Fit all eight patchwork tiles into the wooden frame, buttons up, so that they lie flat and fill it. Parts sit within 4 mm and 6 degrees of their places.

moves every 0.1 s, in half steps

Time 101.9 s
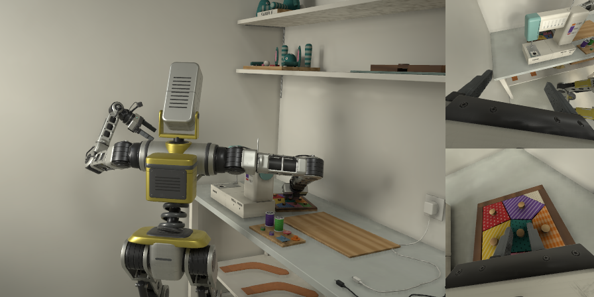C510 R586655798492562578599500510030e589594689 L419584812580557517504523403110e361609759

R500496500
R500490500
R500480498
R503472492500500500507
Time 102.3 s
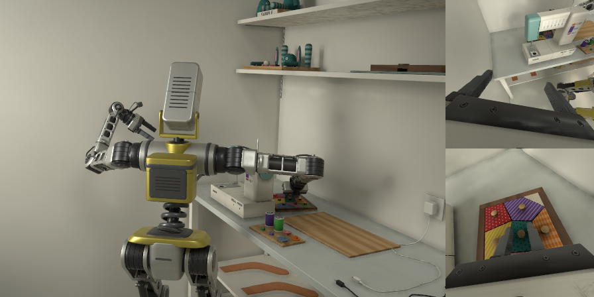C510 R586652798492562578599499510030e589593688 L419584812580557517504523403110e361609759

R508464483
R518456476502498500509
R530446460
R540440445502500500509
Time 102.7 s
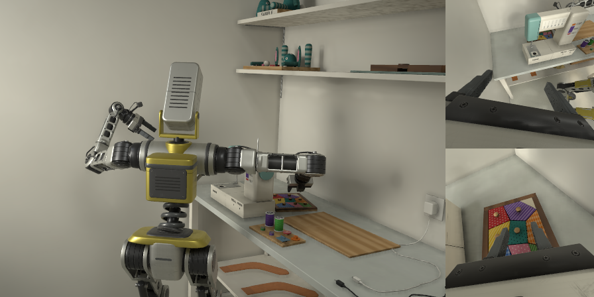C510 R592642791492561579599499511056e589589680 L419584812580557517504523403110e361609759

R545436438e492476432
R548438434500500502509e487484434 Le496498497
R548442430502500502500
R551444428502500500509
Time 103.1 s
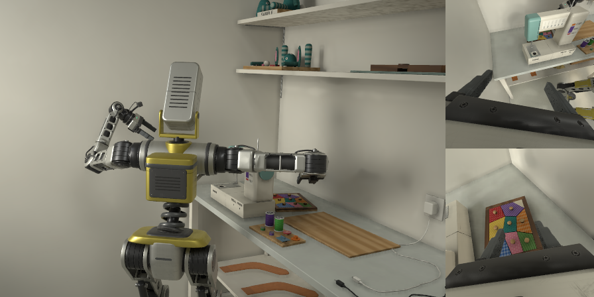C510 R602628775492560579599500510074e586584665 L419584812580557517504523403110e361608759

R548454434
R542462443502500500507
R532476458
R522488473
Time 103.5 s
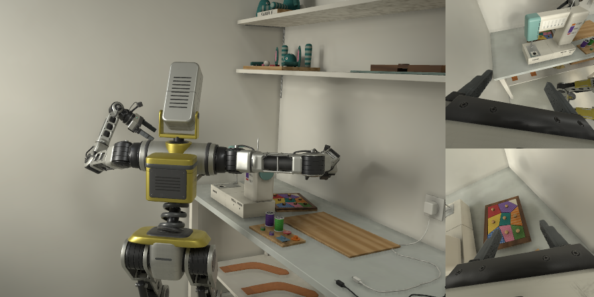C510 R610621764492559580599500510080e583583656 L419584812580557517504523403110e361608759

R512496488
hold
R500500500
hold
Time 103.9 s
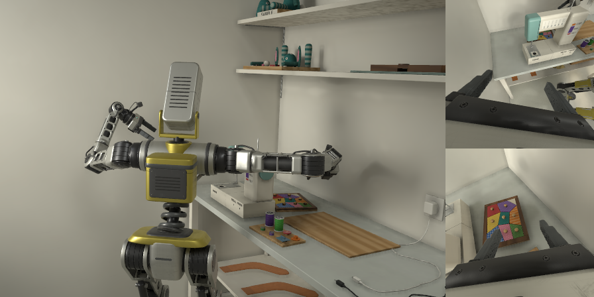C510 R611621763492559580599500510080e582583655 L419584812580557517504523403110e361608759

hold
hold
hold
hold
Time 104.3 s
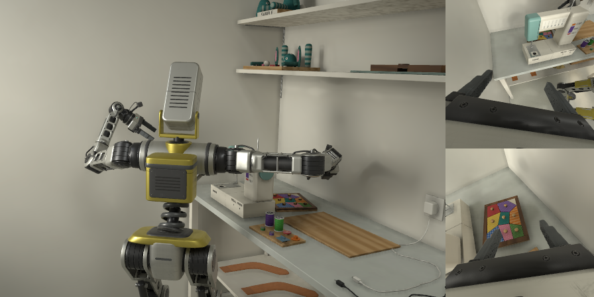C510 R611621763492559580599500510080e582583655 L419584812580557517504523403110e361608759

done
